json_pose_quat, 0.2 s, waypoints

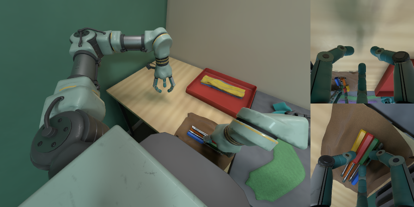R 364 -48 44, 26 1 -97, -97 -1 -26, 30, tips 0 -23 147, 20 12 147, -20 11 147. L 453 289 85, 5 -13 -99, 82 57 -4, 39, tips 0 28 147, 24 -14 147, -24 -14 146. Base. Camera 85 51 481, 49 41 -77, 64 -77 0
{"right": {"position": [0.364, -0.048, 0.044], "rotation": [0.096, -0.704, 0.699, -0.087], "gripper": 0.030, "thumb": [0.000, -0.023, 0.147], "index": [0.020, 0.012, 0.147], "middle": [-0.020, 0.011, 0.147]}, "left": {"position": [0.453, 0.289, 0.085], "rotation": [0.052, 0.462, 0.884, -0.048], "gripper": 0.039, "thumb": [0.000, 0.028, 0.147], "index": [0.024, -0.014, 0.147], "middle": [-0.024, -0.014, 0.146]}, "base": [0.000, 0.000, 0.000]}

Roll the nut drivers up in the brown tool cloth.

{"right": {"position": [0.363, -0.048, 0.053], "index": [0.020, 0.012, 0.146], "middle": [-0.020, 0.012, 0.147]}}
